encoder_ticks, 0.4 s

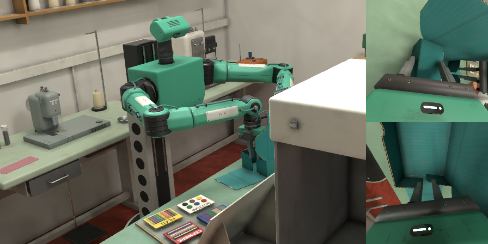R joints 90 32 -89 93 87 -89 -27, 630 -132 877, 7 0 -100, 100 -3 7, 26. L joints 81 43 -87 105 65 -42 67, 679 83 890, 53 -54 -65, -21 -83 52, 64. Torso joints 520. Base. Camera 1647 -1607 1650, -65 69 -32, 74 66 -8
3074,2416,1030,3111,3035,1037,1741,26,2975,2540,1058,3238,2788,1574,2816,64,520,0,0,2048

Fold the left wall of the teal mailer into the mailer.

3061,2413,1023,3098,3036,1042,1734,27,2979,2527,1053,3236,2771,1555,2824,64,518,0,0,2048
